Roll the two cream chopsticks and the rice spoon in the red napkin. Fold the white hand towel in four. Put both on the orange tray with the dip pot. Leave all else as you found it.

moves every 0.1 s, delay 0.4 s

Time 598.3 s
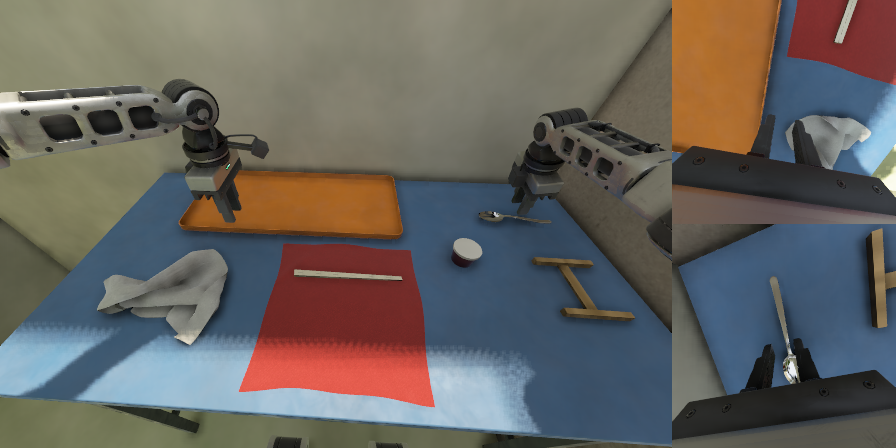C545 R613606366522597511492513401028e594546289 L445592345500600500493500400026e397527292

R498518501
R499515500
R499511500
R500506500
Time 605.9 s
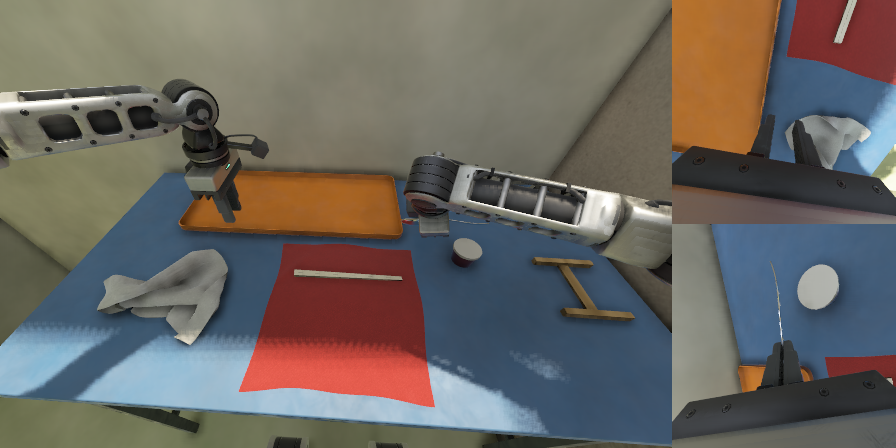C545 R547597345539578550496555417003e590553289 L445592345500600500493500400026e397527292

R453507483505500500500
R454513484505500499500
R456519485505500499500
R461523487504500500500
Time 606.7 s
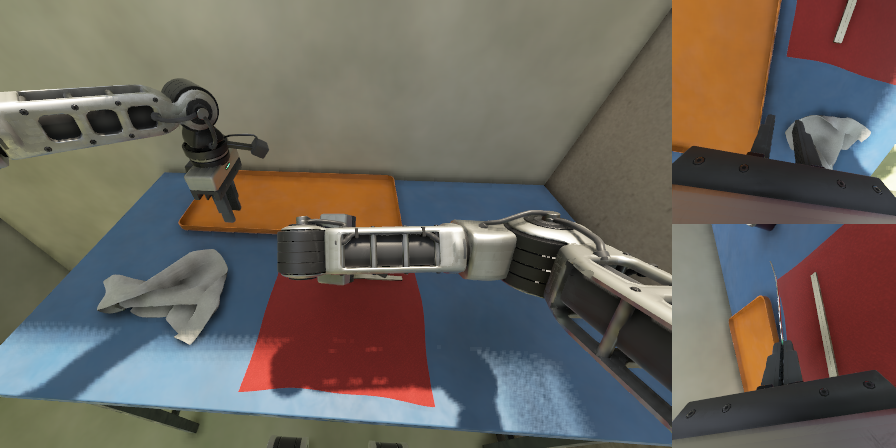C545 R505604330540568561496568427003e553565295 L445591345500600500493500400026e397527292

hold
R500501500
hold
hold
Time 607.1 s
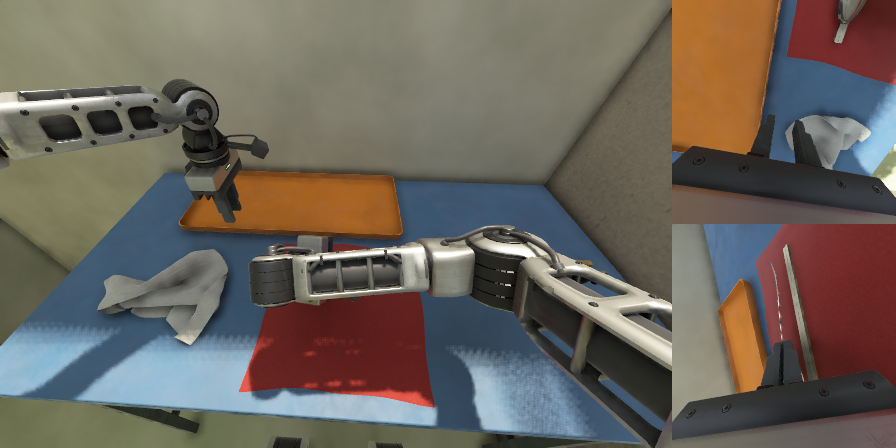C545 R500612328540567562495569428003e550567293 L445592345500600500493500400026e397527292

R500501501500500500510
R500500501501500500507 L501500500
R500496499 L504502500
R500490498499500500500 L508505500
R501484499495499502500 L512507500
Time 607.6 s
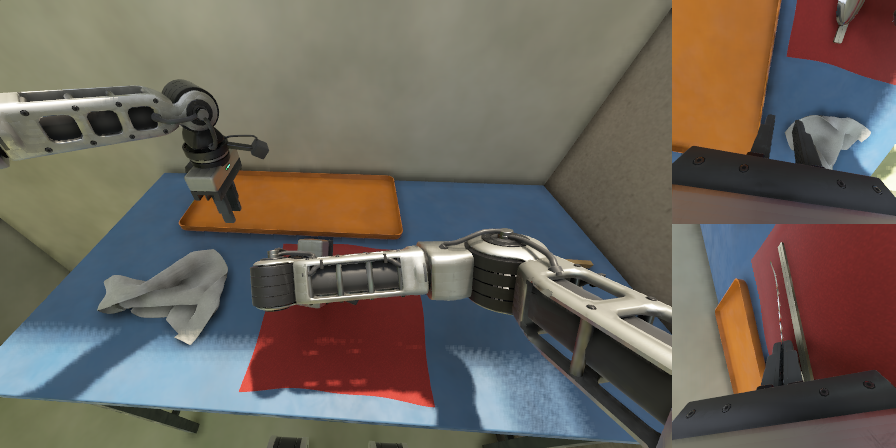C545 R500613328540568562495569428003e550567293 L445592345500600500493500400026e397527292

R504481500491498503500 L515508500
R512484503488497505500e522485507 L516509499
R518489506486497507500e531480508 L515509499
R525495508485497508500e537478506 L515509499
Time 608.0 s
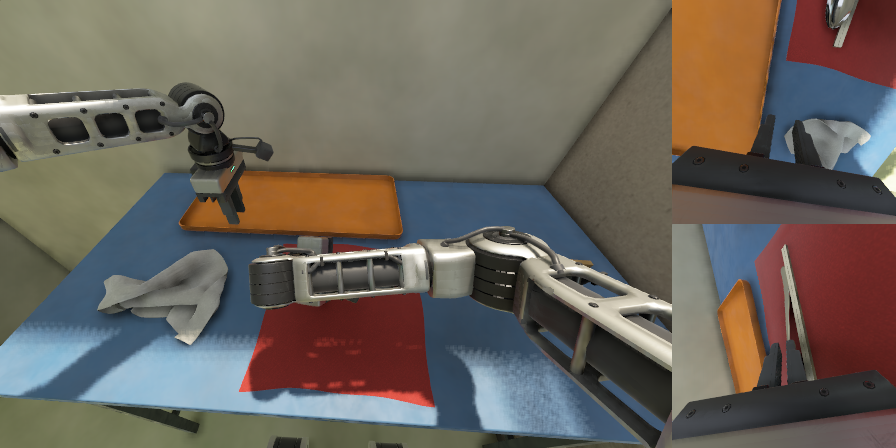C545 R500610328539568561495568427009e550567294 L448593345500600500493500400026e398528293

R529501508484497508500e541484500 L515509500
R531503509484498508500e540490495 L515509500
R531503509485498509500 L516509499
R531503509485498509500 L516509499
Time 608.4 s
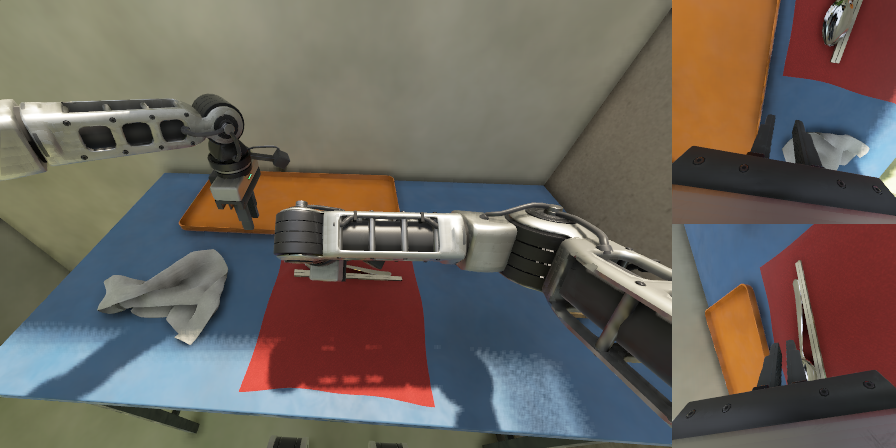C545 R508603330529584546493550414009e564558297 L455598344500600500493500400026e403530296

R531504508485497508500 L516508499
R531503508485497508500 L515508500
R530502508485498508500 L514509500
R526502507488498507500 L513508499
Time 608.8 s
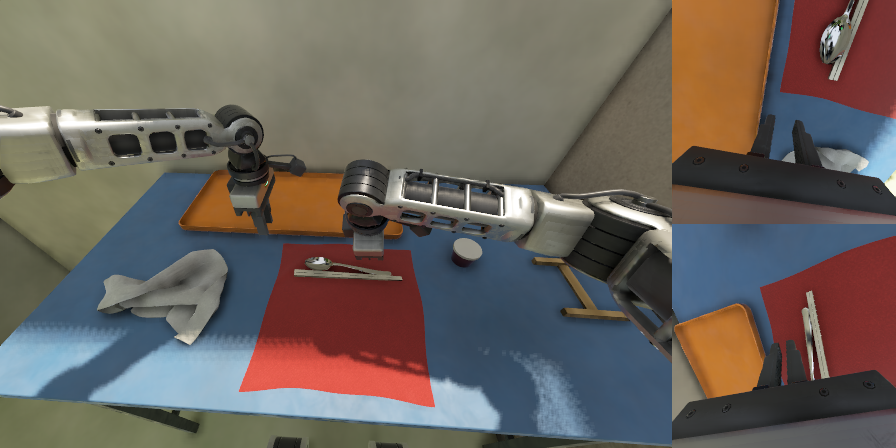C545 R520604333517594528491530405009e577555295 L461601344500600500493500400026e407531299

R520501506491498506500 L510506499
R511500503495499503500
hold
L500500500
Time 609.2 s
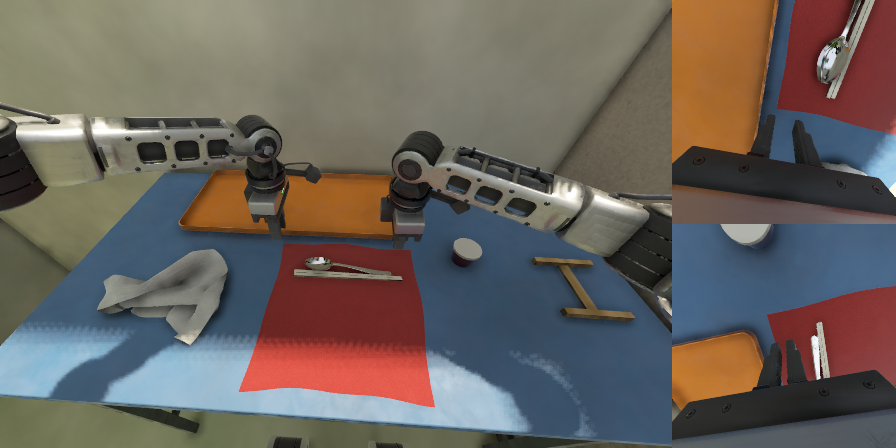C545 R533606337504600507493507401009e588554290 L468605344500600500493500400026e412533301

hold
R500500500500500500517
L500499500
L500500500
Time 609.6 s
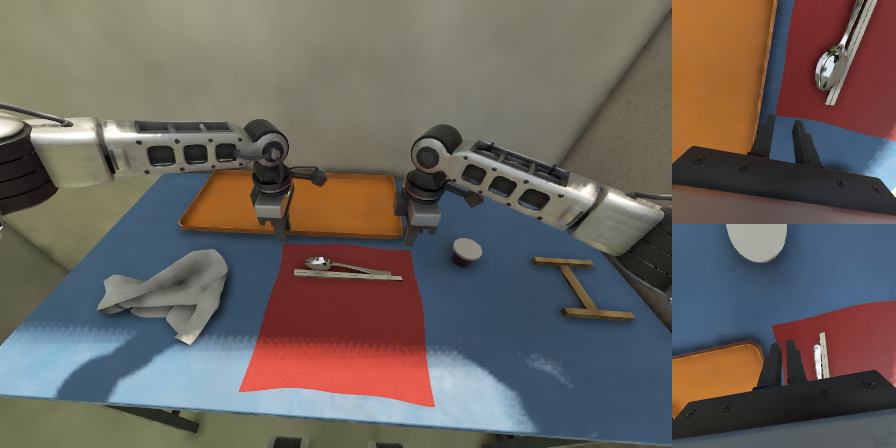C545 R537606338500600500494500400009e590554289 L470606344500600500493500400026e414534302

R502509501499500499500 L501509501499500500500
R504520502 L502520501
R504525502498500500500 L503524501498500500500
R504523501 L502522501
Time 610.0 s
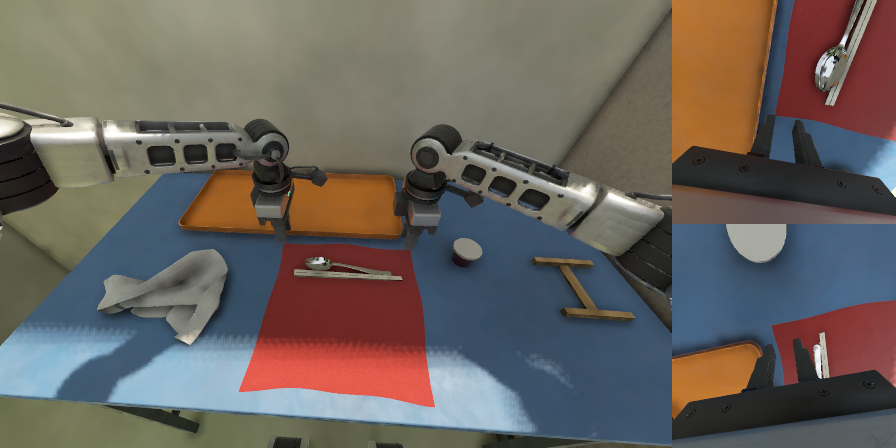C545 R537606338500600500494500400026e590554289 L470606344500600500493500400026e414534302

R502517500 L501517501
R500512500 L500512500
R500506500 L500506500
hold
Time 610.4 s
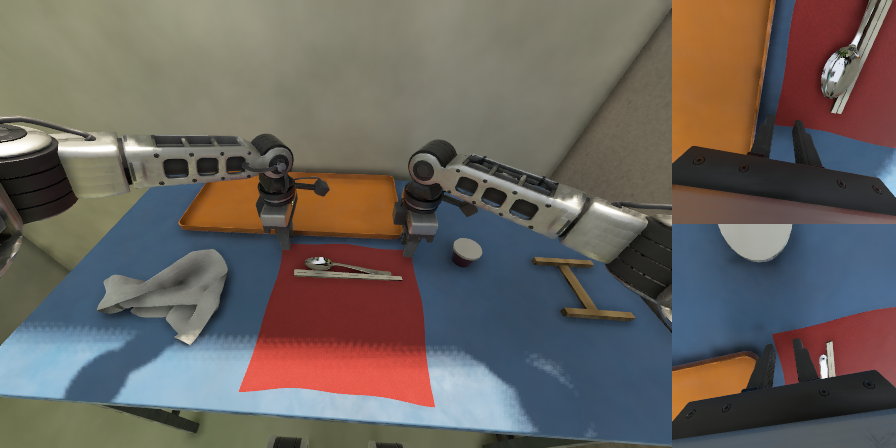C545 R539615339500600498494498400026e589558288 L471615344500600498493498400026e417539303

R501503500499500500500
hold
hold
R500503500499502500490 L500503500499501500490
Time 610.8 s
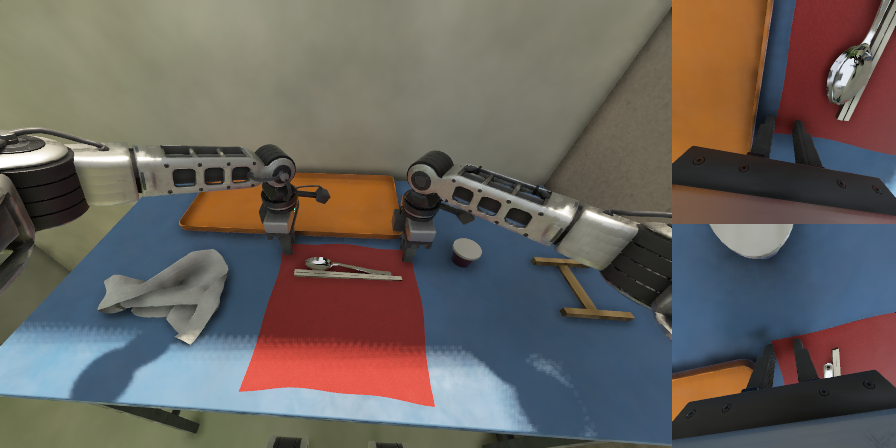C545 R539618339500600498494498400026e589559288 L471618345500600498493498400026e417541303

R500503500499503500490 L500503500499503500490
R500503499500503500492 L499503500500503500492
R500503499500503499492 L499503500500502500492
R501503499499499499495 L499503500500499500493
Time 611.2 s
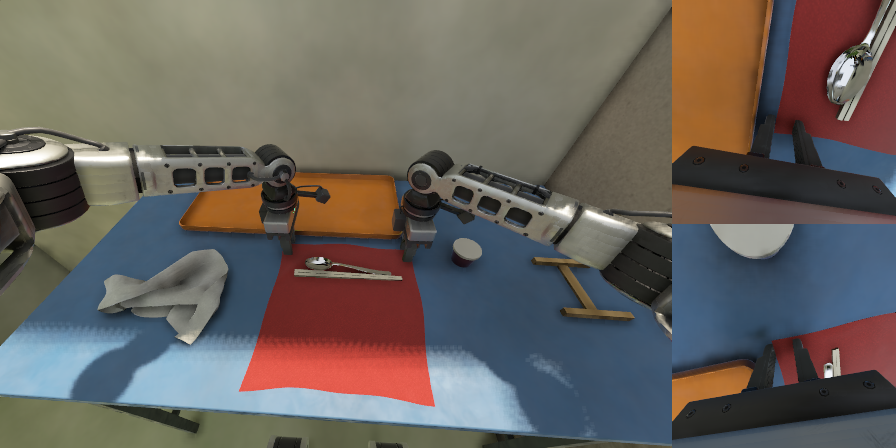C545 R539618339500600498493498400016e589559288 L471618345500600497493497400015e418541303

R501503499499496500500 L499503500500496500500
hold
L500503500500499500500
hold
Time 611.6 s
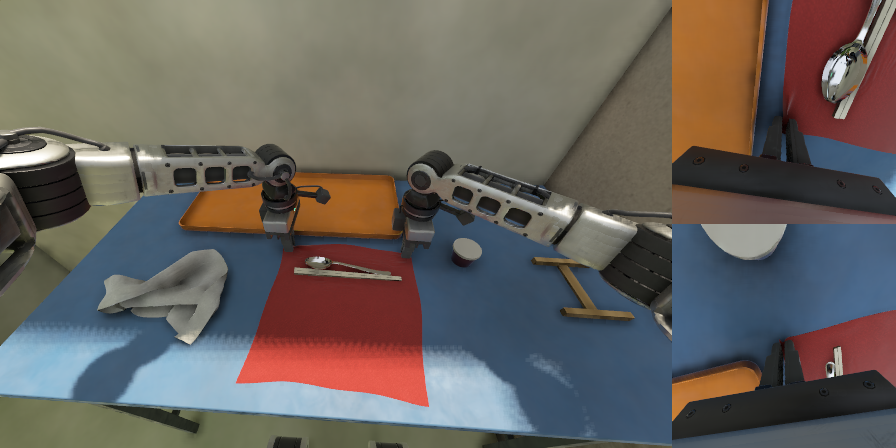C545 R539618339500600498491498400000e588559288 L471618345500600497491497400008e418541303

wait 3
L499503500500501500500
R500503499499502500500 L499503500500502500500
L499503500500502500500
hold
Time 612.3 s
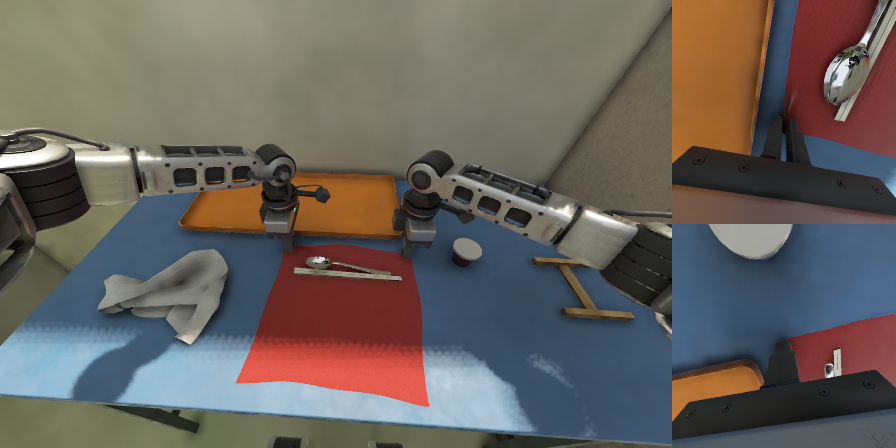C545 R539618339500600498493498400000e589559288 L471618345500600497494497400008e418541303

hold
R500503499500502500500 L499503500500502500500
R500503499500503499500 L499503500500503500500
hold
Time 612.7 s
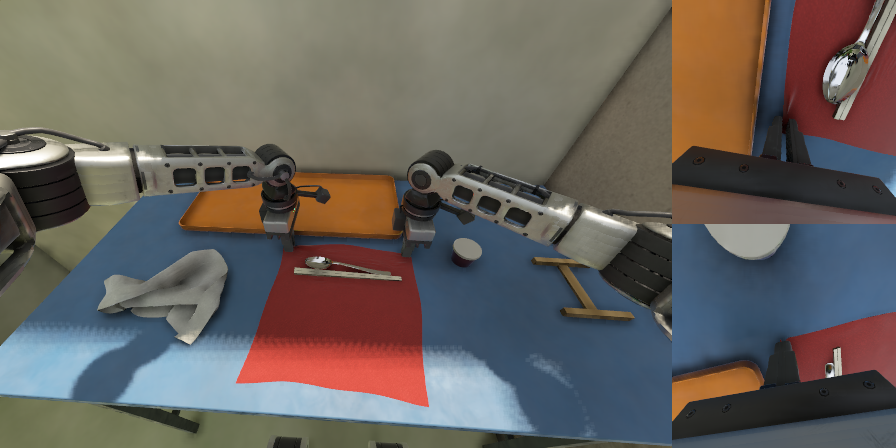C545 R539618339500600498491498400000e589559288 L471618345500600498491498400008e418541303

hold
R500496499499497500500 L500496499500497500500
R500490498499495500500 L500490498500495500500
R500490499500496500500 L500491499500496500500
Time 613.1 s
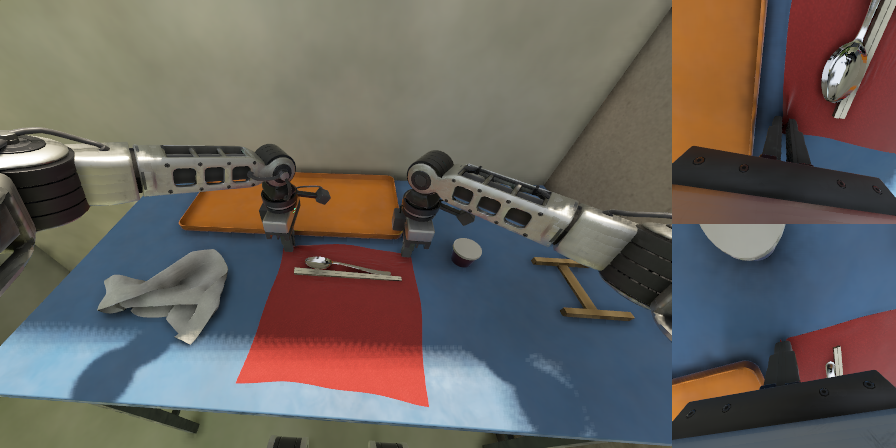C545 R539618339500600498489498401000e589559288 L471618345500600498489498401008e418541303

L500496500
hold
hold
hold
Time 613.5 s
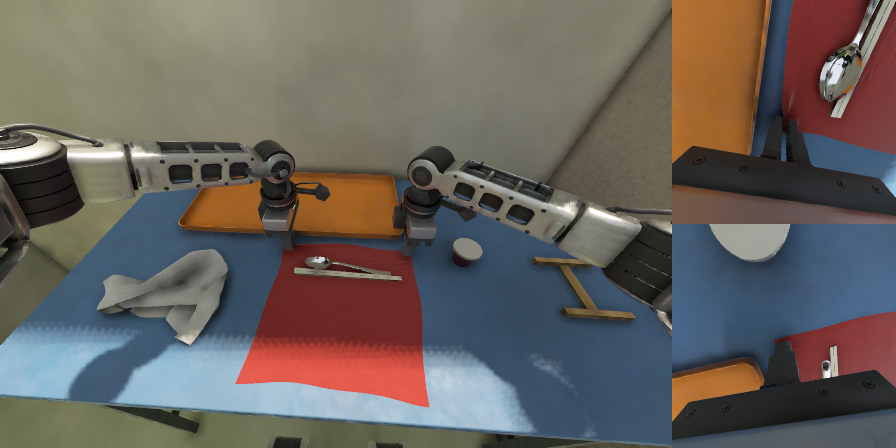C545 R539615338500600498494498400000e589558288 L471615344500600498494498400008e417539303

R500501500500501501500
hold
hold
hold
R500495500500500500530
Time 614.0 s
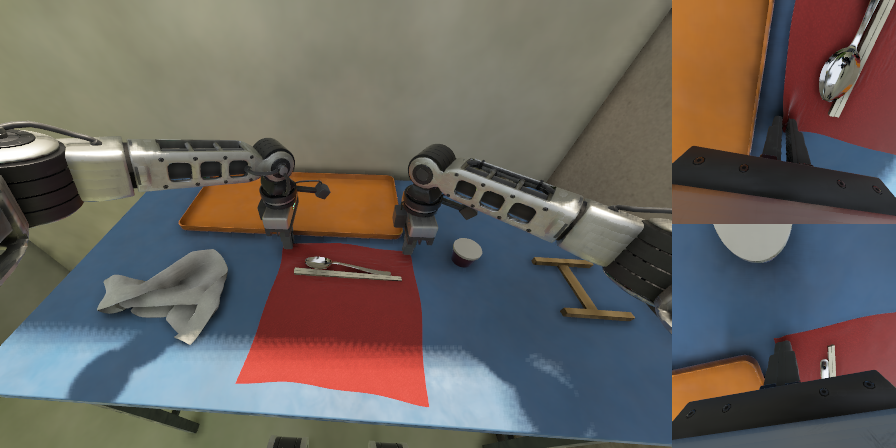C545 R539615338500600498493498400000e589558288 L471615344500600497494497400008e417539303

R500492500
R499494501
R498501502
R498508502
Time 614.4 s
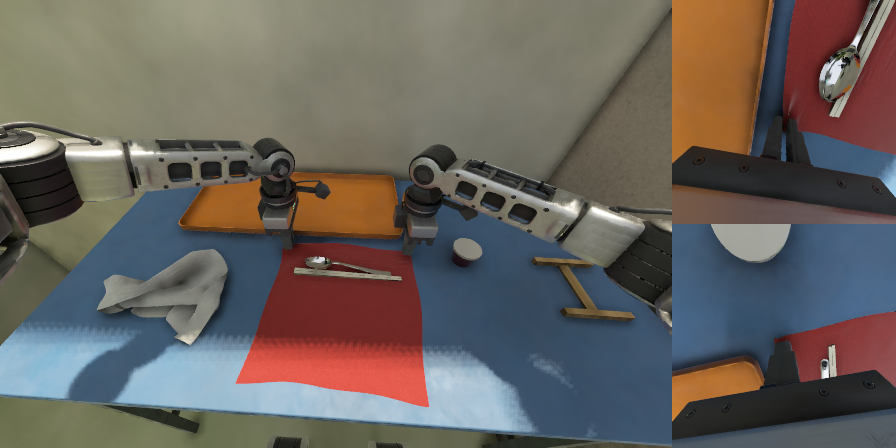C545 R539615338500600497493497400000e589558288 L471615344500600497494497400008e417539303

R499513501
R500513500
R500510500
R500505500
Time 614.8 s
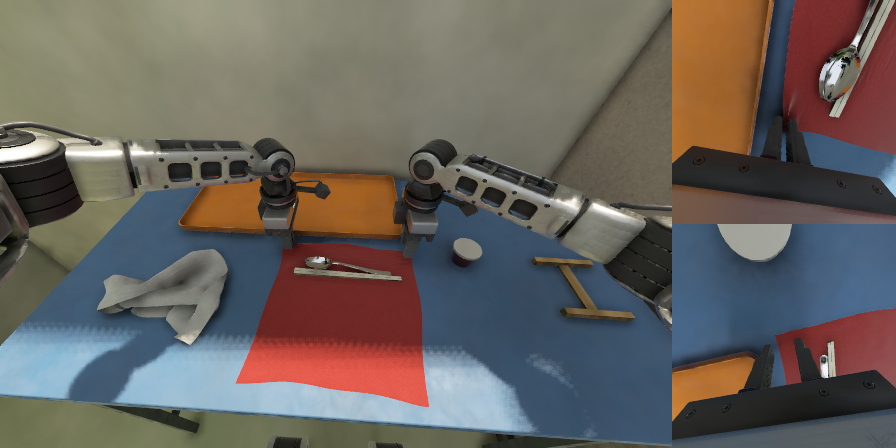C545 R538613339500600498493497400030e589557288 L471615344500600497494497400008e417539303

hold
hold
R500503500500500500470
R500503500500501500500
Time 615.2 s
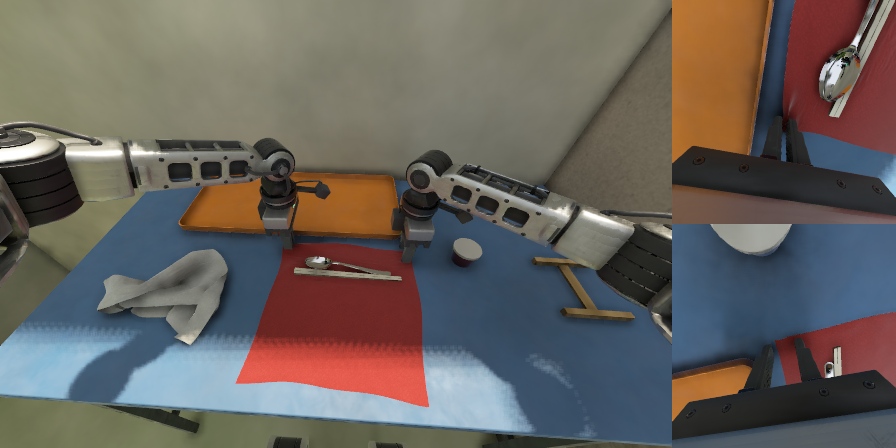C545 R538618339500600497493497400030e588559288 L471615344500600497494497400008e417539303

R500503500500502500500
R501504500500502500500
R501504499500500500500
R501504499500497500500
hold
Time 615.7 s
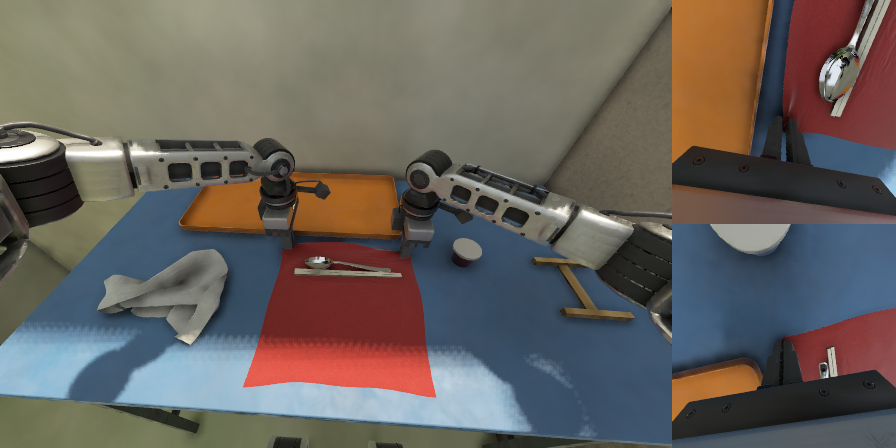C545 R538618339499600498492497400002e588559288 L471615344500600497494497400008e417539303

hold
R500497498 L500498499
R500490495e505493500 L500495495e497493500
R499479483 L499487483
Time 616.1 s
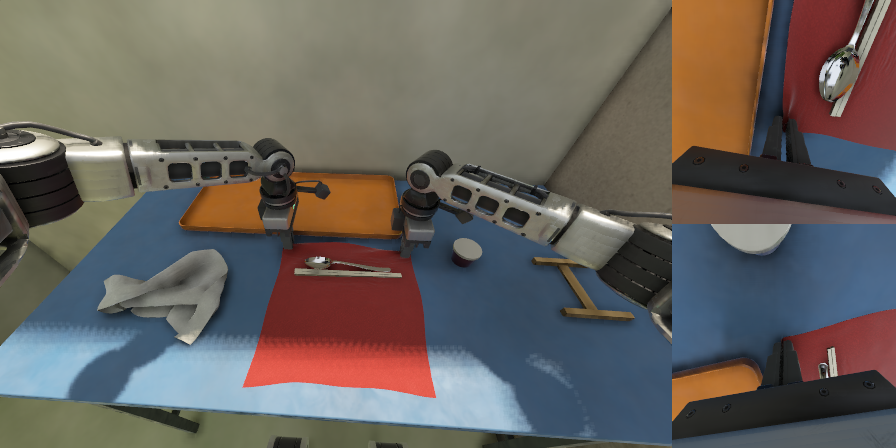C545 R538618339499600498494498400002e588559288 L471615344500600497494497400008e417539303

R498474469 L498482470
R497488462 L498492463
R497506463 L499507464
R498514473 L499514474
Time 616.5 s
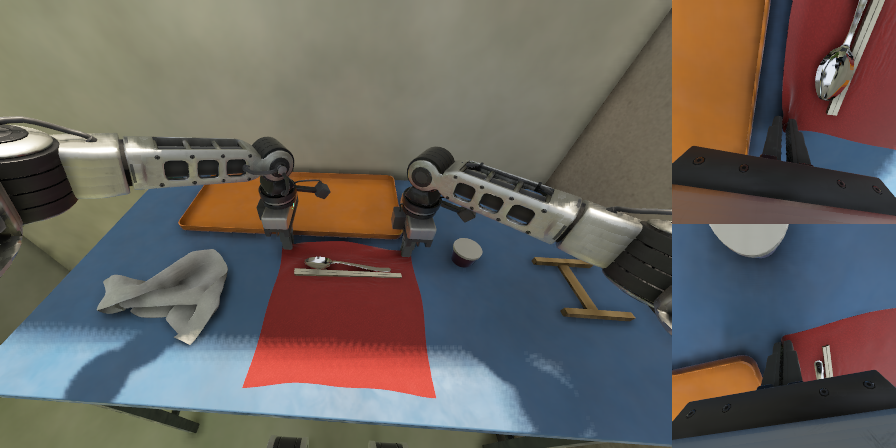C545 R538615337499600498494498400002e589558288 L471613342500600497494497400008e416538302

R499512486 L499512486
R499507494 L500507494
hold
hold
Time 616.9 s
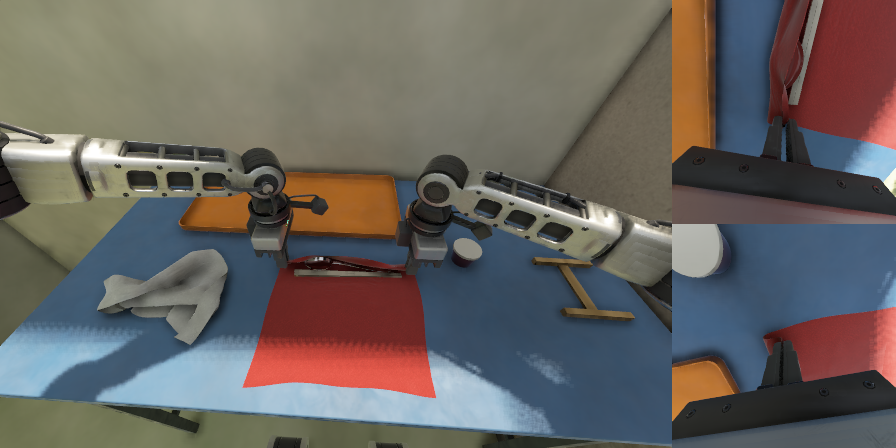C545 R537612321499600498494498400002e597559282 L470612326500600498494498400008e408536299

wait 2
R500499500500500500526 L500499500500500500520
R500498499 L500498499
R500498493 L499498493
R500499486 L499499486
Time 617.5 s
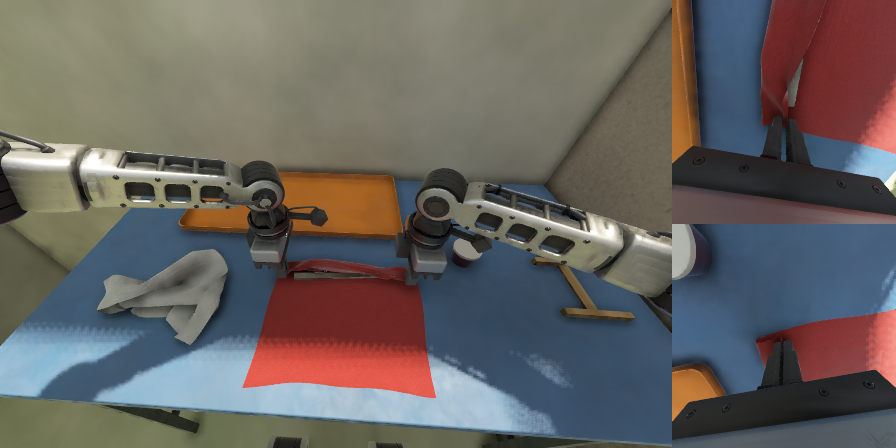C545 R536614319499600498494497400002e597560281 L470614325500600497494497400008e407537299

R499498478500500499500 L498498478
R498497472 L498497470500500501500
R498497461501500496500 L496497459501501504500
R498498452501500494500 L495497451502500506500e498493499
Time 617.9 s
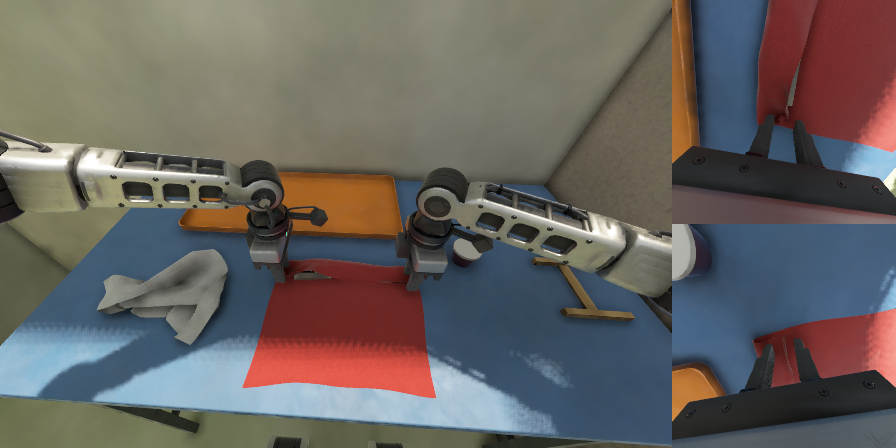C545 R536614318499600498493498400028e598559281 L470614323500600497494497400028e407536298

R498498449501500493500 L495497447502500507500e503496502
R498498448501500493500e496504501 L495498447502500507500e506502504
R497498449501500493500e492497509 L494499447502500507500e511505506
R497500452501500493500e487492516 L494500449502500506500e517508509
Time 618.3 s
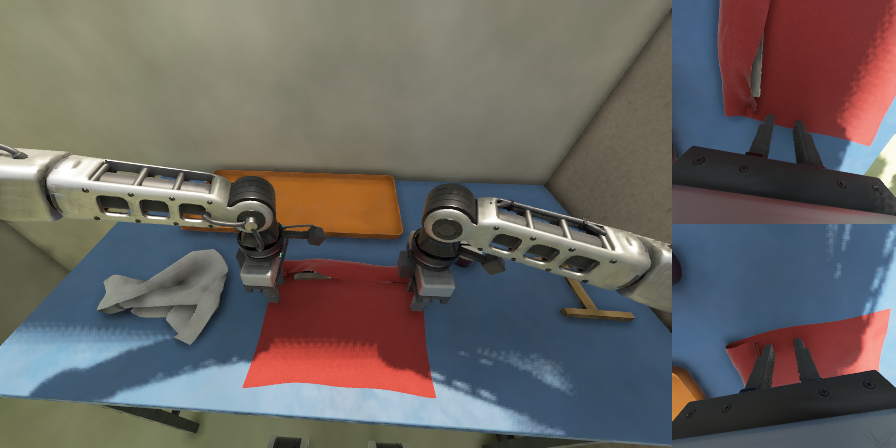C545 R536613305502600498493499400028e601560278 L469613310497600498493498400028e403536296

R498508464500500495500e487495514 L496508462501500504500
R499516478e491498508 L498516478500500503500
R499516490e496500503 L500516490
R500511498500500500500 L500511497
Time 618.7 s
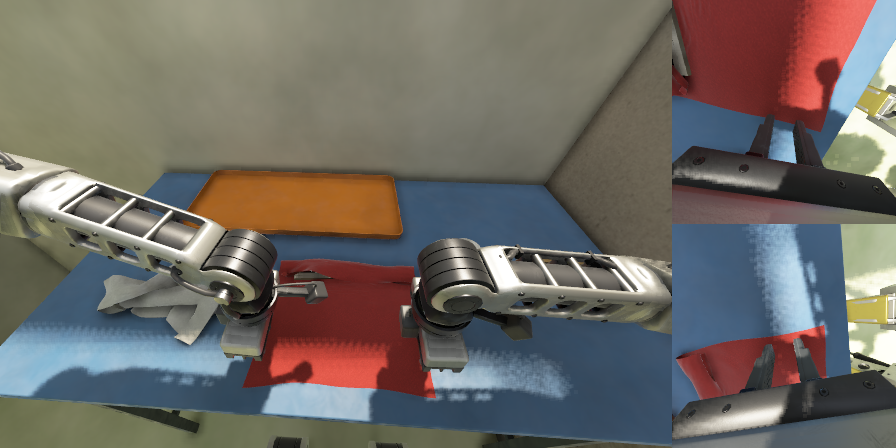C545 R534612282513599501493502400028e599562279 L467612286487599503493502400028e406536298

L500506500
hold
hold
R500503500500501500472 L500502501499501500472
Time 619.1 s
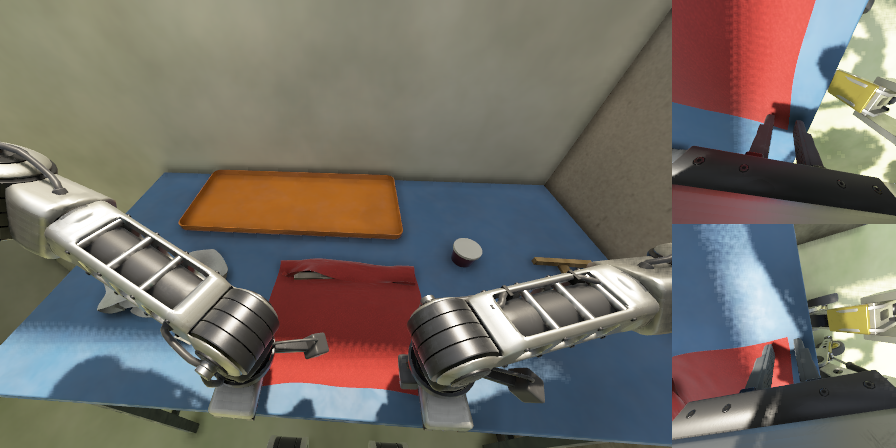C545 R534617271517598501493503400028e595560283 L465617275483598504493503400028e412542300

R500503500500502500500 L500501501
R500503501500502499500 L500501500499502500500
hold
R501503500499499500500 L500502500500500500500
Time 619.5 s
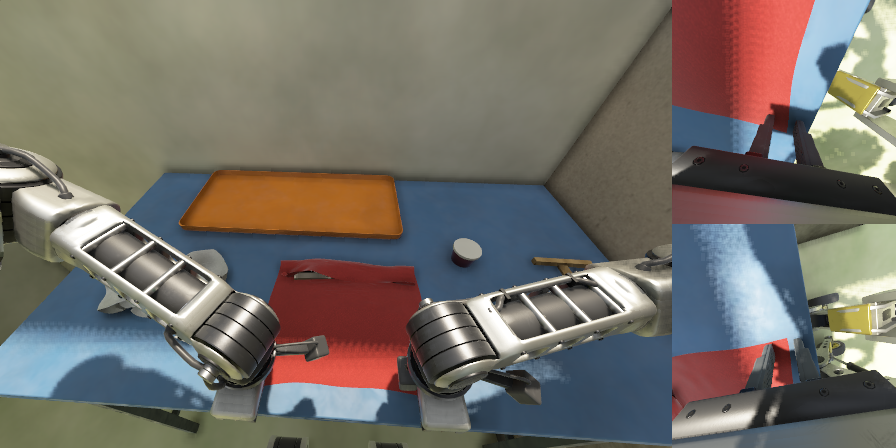C545 R534617271517599502493503400016e596561283 L465617275483598504492503400018e412542301

R501503500499498500500 L500502500500497500500
R501504500499498500500
hold
hold
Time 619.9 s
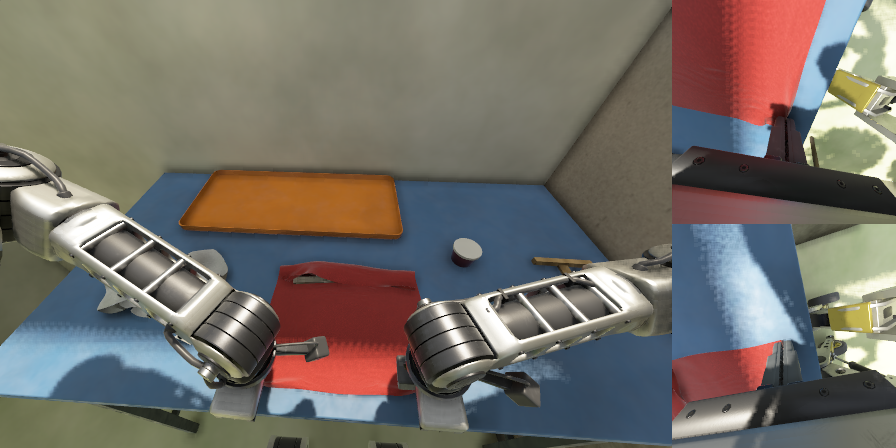C545 R534617271517598502492503400002e595561283 L466617275483598504491502400002e412542300

R501498504 L500497504
R501491509 L500491509
R501482518 L501482518
R501474526 L501475526
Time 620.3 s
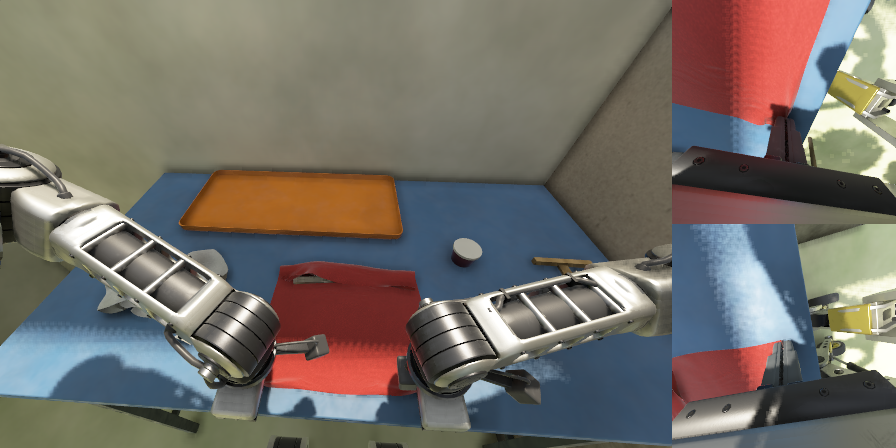C545 R534617271517599502494503400002e595560283 L466617275483598504493503400002e412542300

R502470533 L502470533
R502469538e502469508 L503469538
R502471542e502467508 L503472541
R502475544e500474506 L502475544
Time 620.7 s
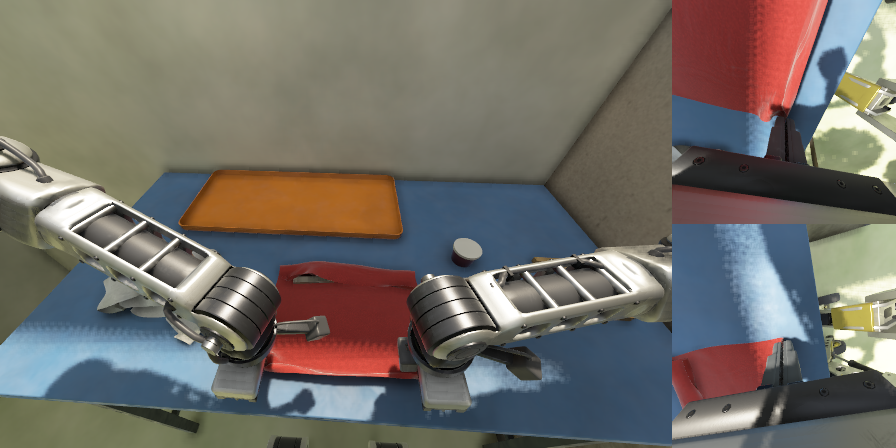C545 R534610279517598501493502400002e597555284 L466610282483598503493502400002e409536300

R503480546 L503479546
R503483548 L503484547
R502488549 L503489548
R502494550 L503494549e513494506
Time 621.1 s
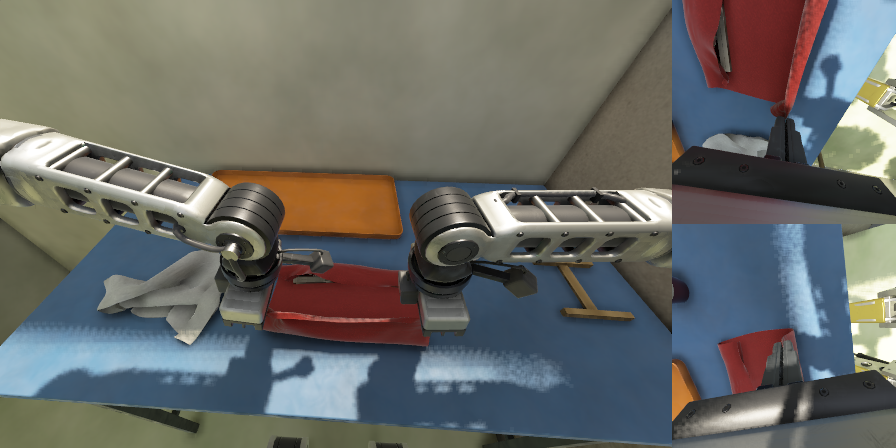C545 R535597297517598501493502400002e597542287 L467597300483598503493502400002e406527298

R503501550 L504501550e517498508
R503508550 L504508549
R502513549 L503513548
R502516548 L503515547
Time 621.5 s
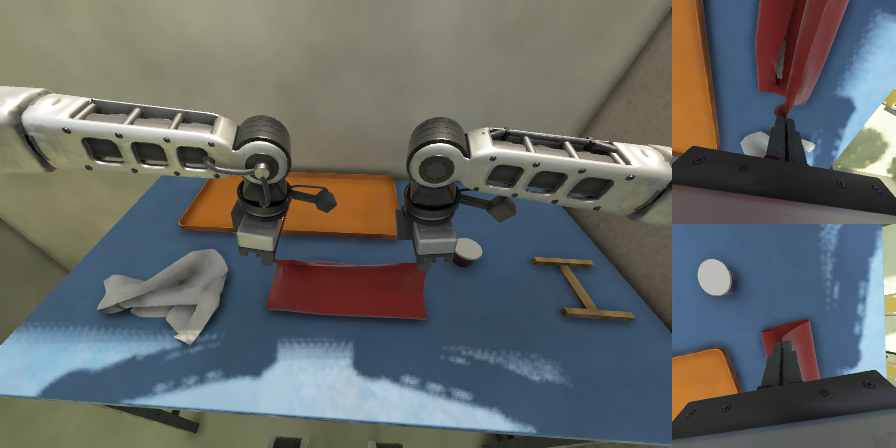C545 R537592318517598500493501400002e594539290 L469592321483598503494501400002e410524300

R502517541 L503517541
R502517534e481503507 L502517533
R501516527 L501516526
R501516522 L501516522
